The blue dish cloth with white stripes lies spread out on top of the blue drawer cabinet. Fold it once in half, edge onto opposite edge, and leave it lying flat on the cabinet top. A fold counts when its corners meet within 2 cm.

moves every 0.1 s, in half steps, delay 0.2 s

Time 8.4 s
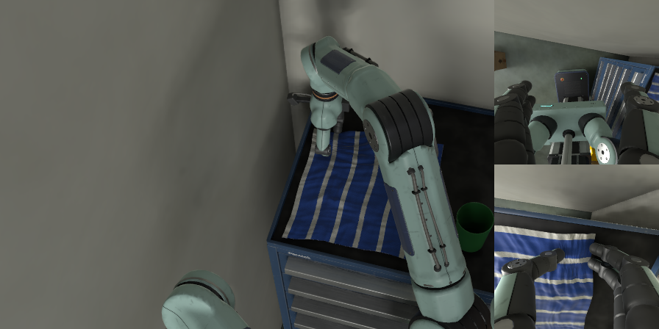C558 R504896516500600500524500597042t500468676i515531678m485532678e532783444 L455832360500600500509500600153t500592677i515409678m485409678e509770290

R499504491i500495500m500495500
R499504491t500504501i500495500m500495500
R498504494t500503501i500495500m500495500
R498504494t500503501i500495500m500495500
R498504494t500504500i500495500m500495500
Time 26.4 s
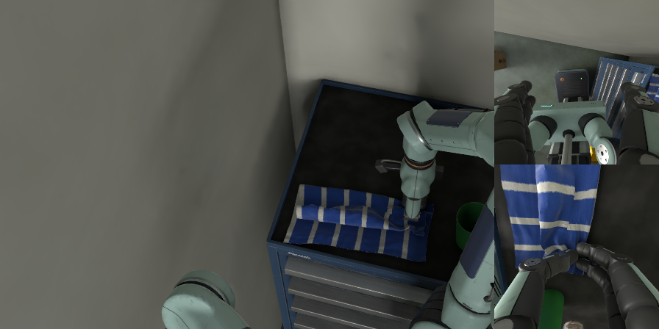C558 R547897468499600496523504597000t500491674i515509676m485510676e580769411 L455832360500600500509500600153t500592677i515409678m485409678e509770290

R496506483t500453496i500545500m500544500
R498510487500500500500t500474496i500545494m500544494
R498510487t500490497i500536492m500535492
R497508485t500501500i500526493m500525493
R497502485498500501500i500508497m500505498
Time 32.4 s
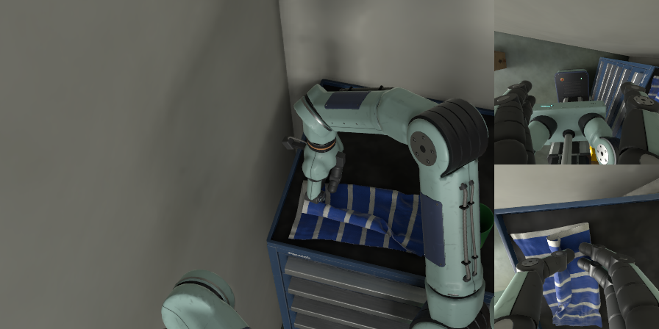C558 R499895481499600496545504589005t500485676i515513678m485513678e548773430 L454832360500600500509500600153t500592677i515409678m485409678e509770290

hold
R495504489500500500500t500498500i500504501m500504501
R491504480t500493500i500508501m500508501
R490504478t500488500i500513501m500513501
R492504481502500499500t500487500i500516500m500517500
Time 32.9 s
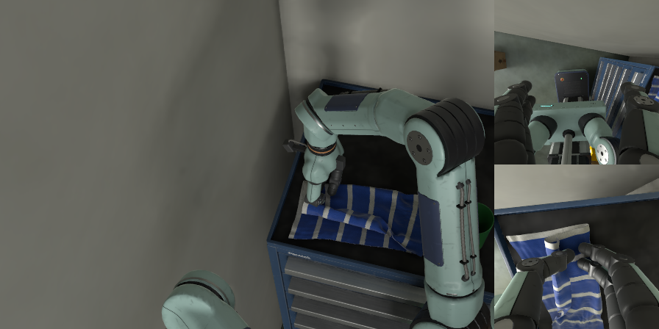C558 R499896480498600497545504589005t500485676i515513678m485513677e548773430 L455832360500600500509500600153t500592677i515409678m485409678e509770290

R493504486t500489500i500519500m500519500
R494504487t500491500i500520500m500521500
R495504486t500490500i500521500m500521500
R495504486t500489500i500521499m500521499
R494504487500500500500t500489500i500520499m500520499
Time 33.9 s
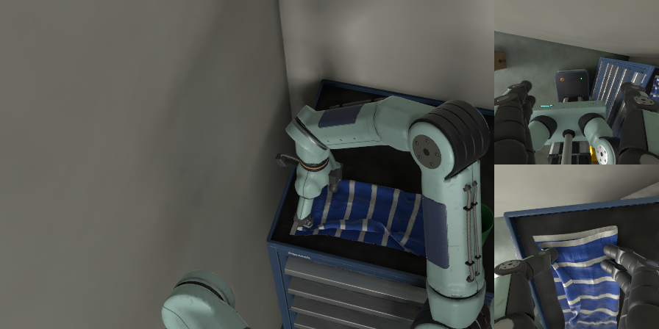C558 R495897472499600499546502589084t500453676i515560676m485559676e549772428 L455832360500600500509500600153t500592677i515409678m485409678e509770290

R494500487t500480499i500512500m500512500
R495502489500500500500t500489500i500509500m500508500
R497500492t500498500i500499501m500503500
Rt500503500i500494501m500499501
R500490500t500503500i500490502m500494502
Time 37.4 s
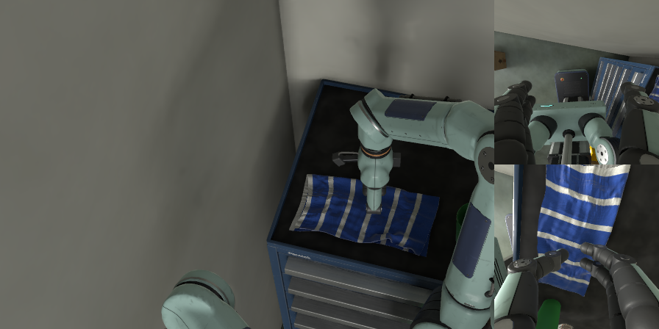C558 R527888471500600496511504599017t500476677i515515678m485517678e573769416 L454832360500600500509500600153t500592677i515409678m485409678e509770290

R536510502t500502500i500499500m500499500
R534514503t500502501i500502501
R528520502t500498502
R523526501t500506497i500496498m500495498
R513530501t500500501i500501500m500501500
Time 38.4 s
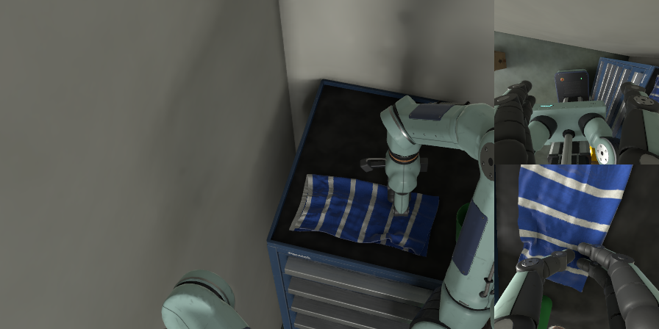C558 R540896472499600496509504600004t500486676i515511677m485512677e574769416 L455832360500600500509500600153t500592677i515409678m485409678e509770290

R499504498t500497500i500505501m500504501
R498504489t500493501i500510502m500509502
R498502480t500488501i500515502m500514502
R499504477502500499500t500484500i500519501m500518501
R499504481t500486499i500520500m500520500
R499504484500500500500t500490500i500521500m500521500
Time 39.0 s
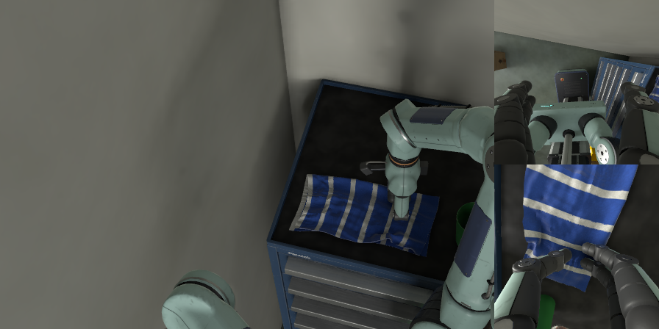C558 R540896470499600496509504600021t500477677i515521678m485521678e575769414 L455832360500600500509500600153t500592677i515409678m485409678e509770290

R498504487t500492500i500522499m500521499
R498504487500500500500t500492500i500521499m500521499
R497504485t500490500i500520499m500519499
R499504484500500500500t500489500i500518499m500518499
R500502486t500487500i500517499m500516499
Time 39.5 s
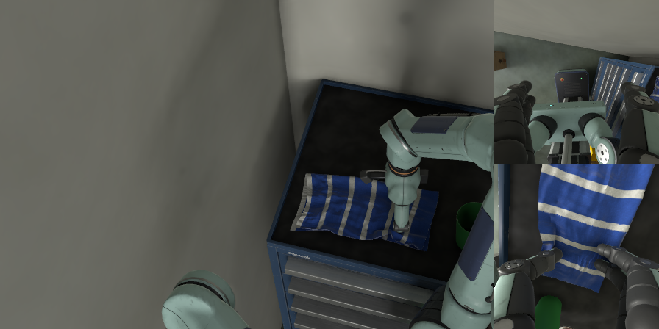C558 R540896466500600498508502600064t500461676i515548676m485548676e577769412 L455832360500600500509500600153t500592677i515409678m485409678e509770290

R500502486t500484500i500515499m500515499
R500502486t500481499i500513499m500514499e511502498
R499502484t500479499i500512500m500513500
R498502487500500500500t500484499i500511500m500512500
R498500487t500494500
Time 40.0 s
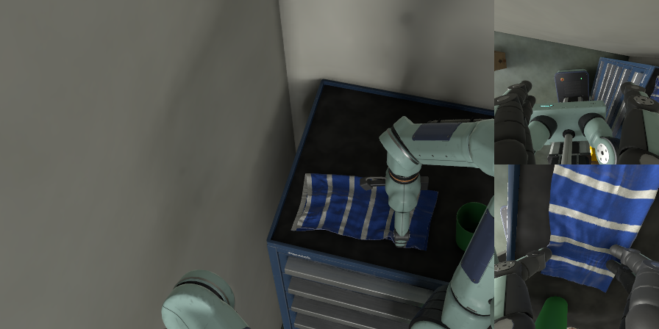C558 R539897462500600498508502600107t500440676i515570675m485570675e580769409 L454832360500600500509500600153t500592677i515409678m485409678e509770290

R499500488t500501501i500502501m500503501
R500500493t500503501i500496502m500497502
Ri500489502m500489502
R499492498t500501500i500487502m500487502
R499482498t500501500i500487501m500487501
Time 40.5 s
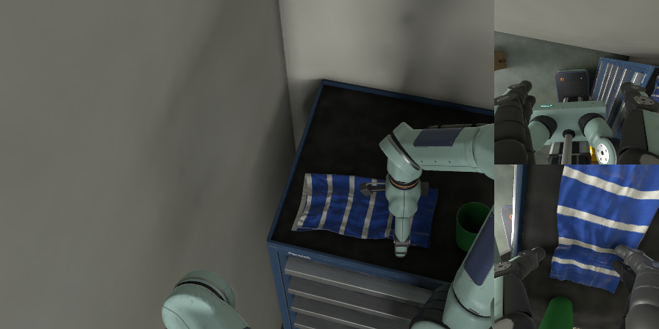C558 R539897459500600499509501600123t500432676i515577676m485578676e582769408 L455832360500600500509500600153t500592677i515409678m485409678e509770290

R500474500i500493501m500493501
R500470500i500499500m500498500
R500464500
R500462500m500501500
R500474500i500501500
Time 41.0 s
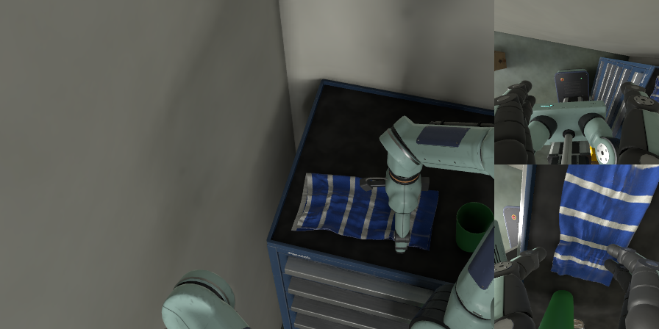C558 R539891459500600499508501600109t500433677i515564678m485564678e585769405 L455832360500600500509500600153t500592677i515409678m485409678e509770290

R500490500
hold
hold
R489474476
R480446453
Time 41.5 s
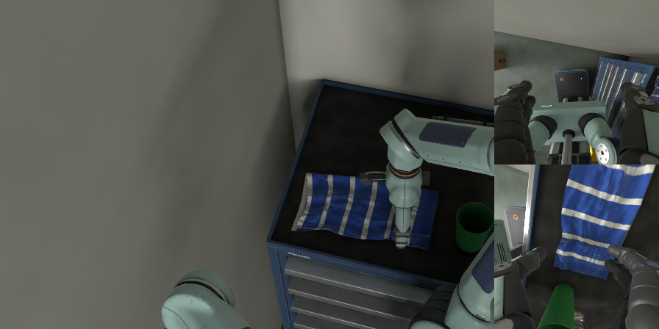C558 R539886459500600498508502600109t500433676i515565678m485565678e587770402 L455832360500600500509500600153t500592677i515409678m485409678e509770290

R475434442
R475436442
R473436443
R473436443
R475434442
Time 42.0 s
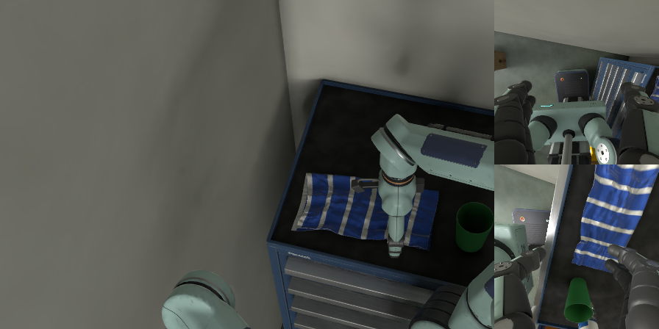C558 R533872447500600499509501600109t500433676i515565678m485565678e594772392 L455832360500600500509500600153t500592677i515409678m485409678e509770290

R475438447
R485462467
hold
hold
R500500500
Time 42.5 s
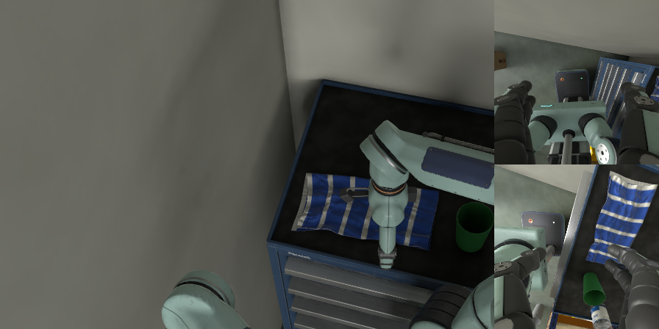C558 R528859435500600499509501600110t500433676i515565678m485565678e600774385 L455832360500600500509500600153t500592677i515409678m485409678e509770290

hold
hold
hold
hold
hold
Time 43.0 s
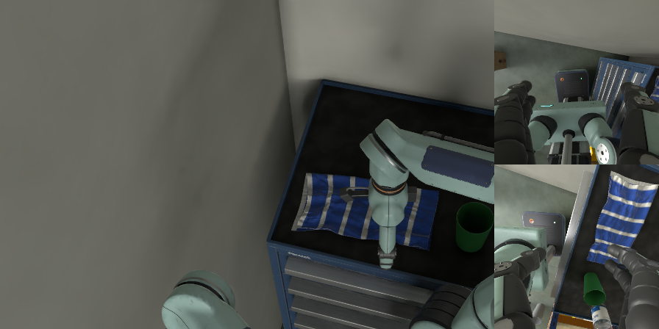C558 R528859435500600498509502600110t500433676i515565678m485565678e600774385 L455832360500600500509500600153t500592677i515409678m485409678e509770290

hold
hold
hold
hold
hold
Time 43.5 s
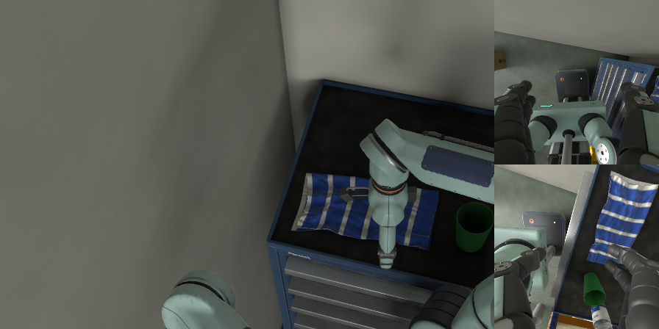C558 R528859435500600498509502600110t500433676i515565678m485565678e600774385 L455832360500600500509500600153t500592677i515409678m485409678e509770290

done
